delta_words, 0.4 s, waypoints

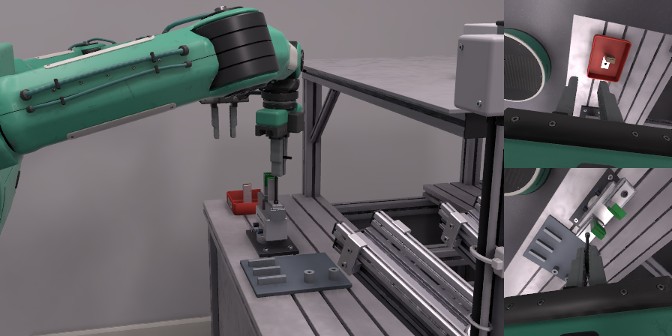R 47 303 1171, -2 100 0, 47 1 88, 5. L -68 285 1451, 1 100 -1, 98 -1 21, 28. Base. Camera 473, 0 25 97, 100 1 0

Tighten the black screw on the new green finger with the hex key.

R left 2 down 1 near 2 cw 29 close 5 L right 0 B500500500
